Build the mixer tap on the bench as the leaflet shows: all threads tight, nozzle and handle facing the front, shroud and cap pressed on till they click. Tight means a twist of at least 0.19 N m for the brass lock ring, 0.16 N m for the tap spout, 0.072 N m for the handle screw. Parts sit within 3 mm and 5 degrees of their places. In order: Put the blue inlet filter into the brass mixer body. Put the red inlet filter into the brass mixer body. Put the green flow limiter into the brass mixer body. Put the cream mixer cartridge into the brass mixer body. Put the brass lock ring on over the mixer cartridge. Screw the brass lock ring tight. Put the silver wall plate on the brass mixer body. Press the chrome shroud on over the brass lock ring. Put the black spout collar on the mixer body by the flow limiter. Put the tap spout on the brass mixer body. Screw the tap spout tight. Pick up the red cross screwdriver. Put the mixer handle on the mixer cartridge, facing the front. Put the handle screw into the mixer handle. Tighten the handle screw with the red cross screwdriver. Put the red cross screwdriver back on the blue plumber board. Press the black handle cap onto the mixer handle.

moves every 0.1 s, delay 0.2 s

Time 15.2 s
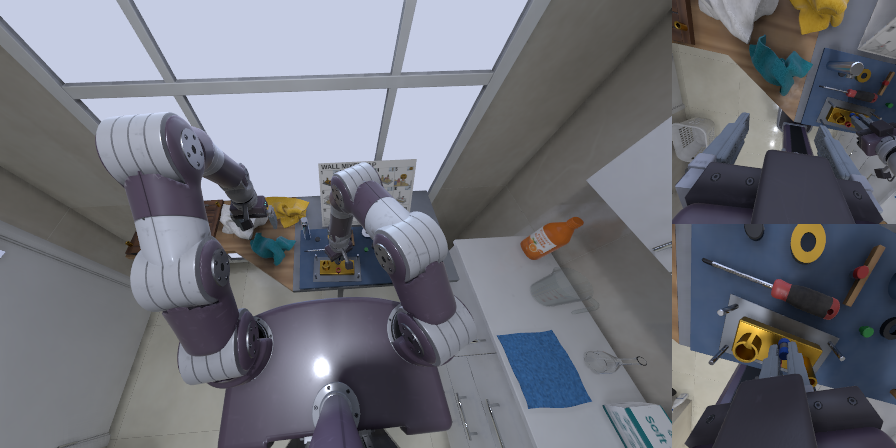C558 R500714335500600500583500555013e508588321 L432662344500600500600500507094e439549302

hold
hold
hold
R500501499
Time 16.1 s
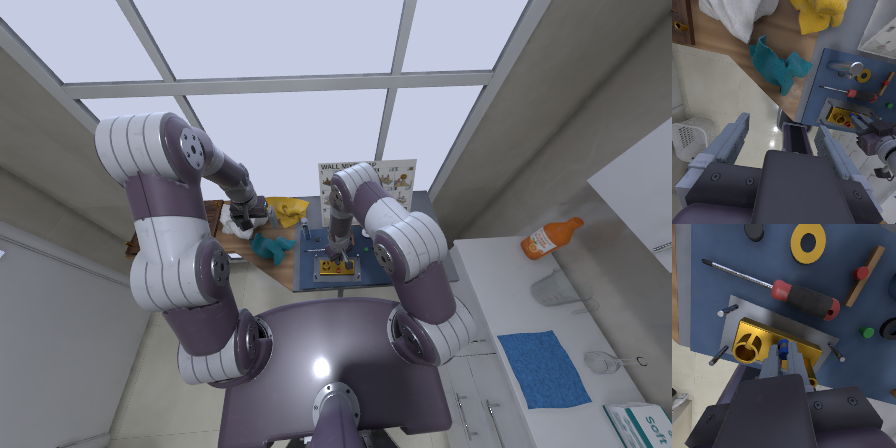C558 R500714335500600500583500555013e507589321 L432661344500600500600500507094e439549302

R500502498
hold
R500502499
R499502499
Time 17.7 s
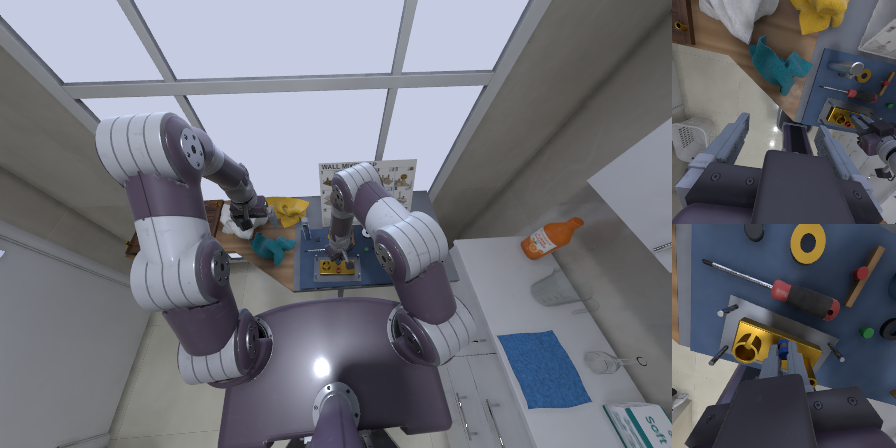C558 R500714336499600501583500555013e508589321 L432661344500600500600500507094e440549302

R500502497
R500502496
R499502496
R499502498
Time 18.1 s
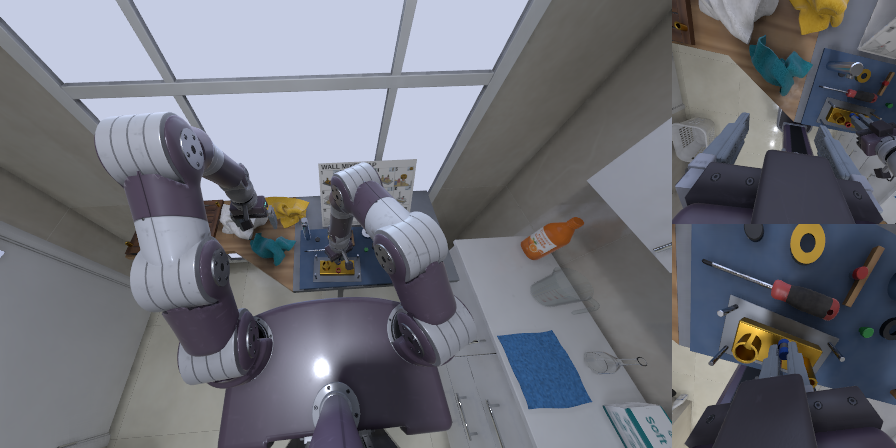C558 R500714335499600501583500555013e507588321 L432661344500600500600500507094e439549302

R498502499
R498502500
R498502501
R498501502
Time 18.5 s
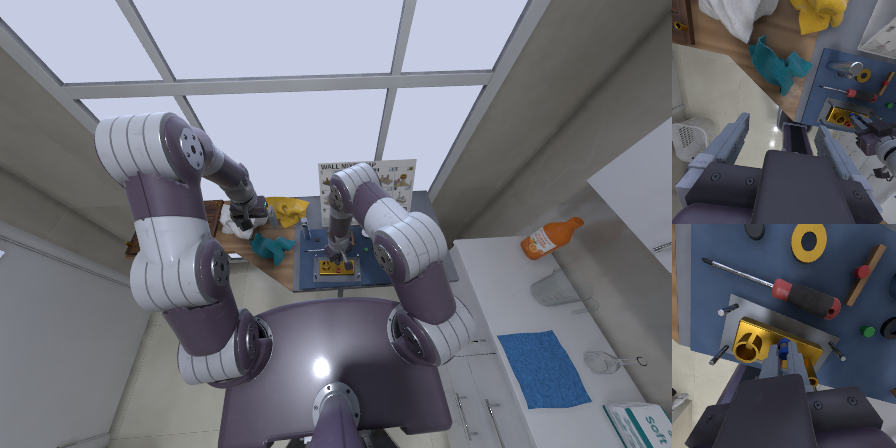C558 R499714335500600500583500555013e507589321 L432661344500600500600500507094e439549302

R497502503
R498502504
R499501505
hold
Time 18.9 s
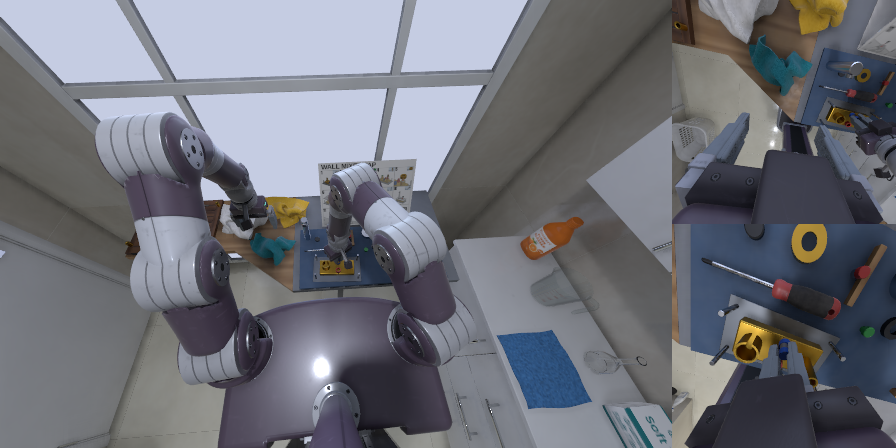C558 R499714336500600499583500555014e507589322 L432661345500600500600500507094e439549303

R501502501
R503502500
R504502498
R505502497
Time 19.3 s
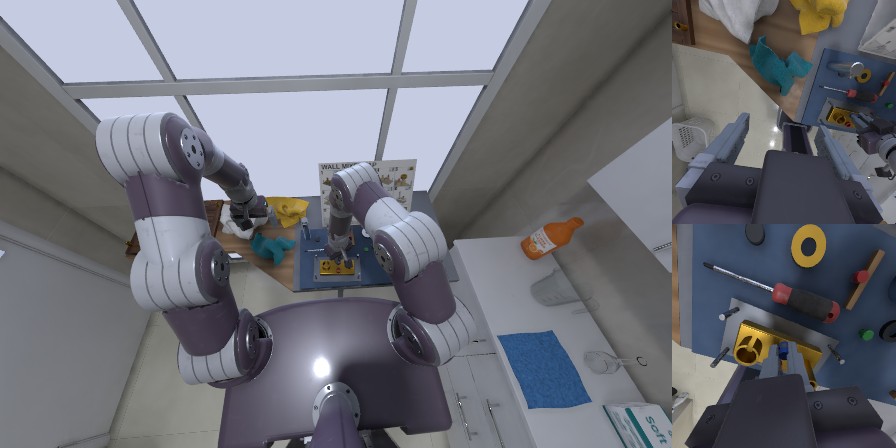C558 R500714337499600500583501555014e508589322 L432661345500600500600500507094e440549302

R506502496
R506502495
R505502495
R504502494
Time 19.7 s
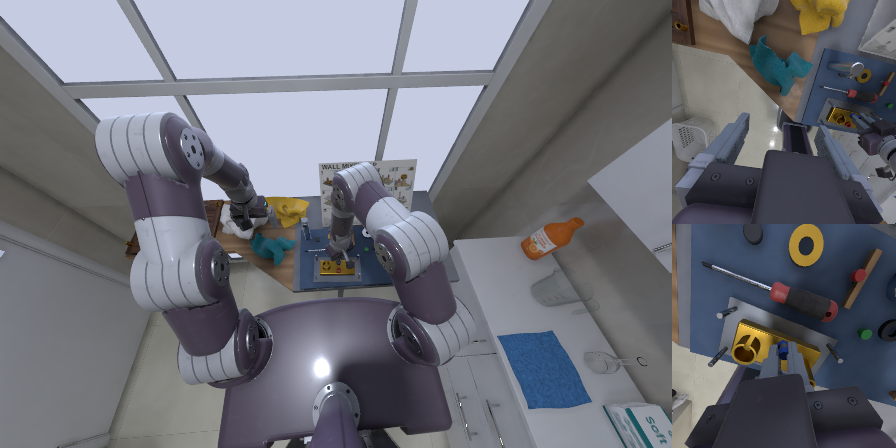C558 R501714336499600501583500555014e509588321 L432661344500600500600500507094e440549302

R502502494
hold
R500503496
R499502495
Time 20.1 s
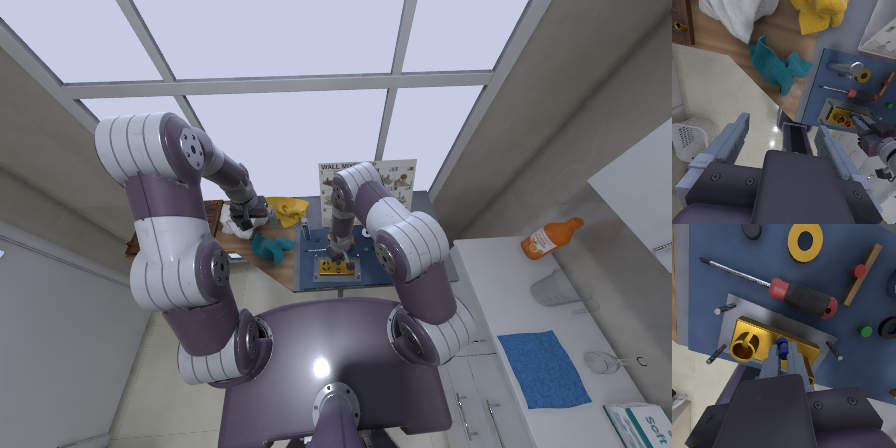C558 R501714335499600501583500555014e508588321 L432661344500600500600500507094e439549302

R498502496
hold
R501501498
R502501498
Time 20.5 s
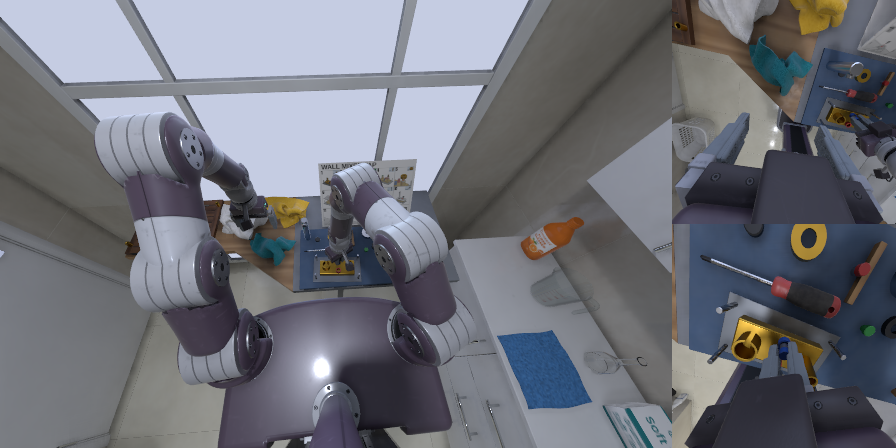C558 R500714334500600500583500555014e508589321 L432661344500600500600500507094e440549302

hold
R501501499
R501502499
R501502499
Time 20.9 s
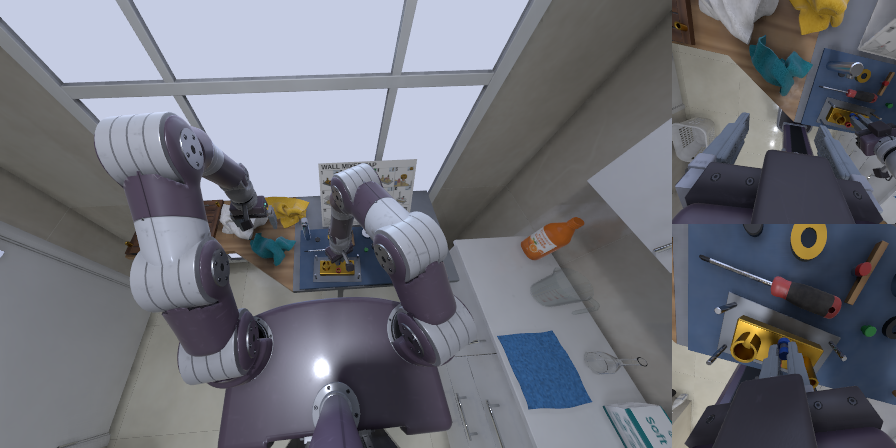C558 R501715334499600500583500555014e508589321 L432661344500600500600500507094e440549302

R501502499
hold
R501501499
R501502499
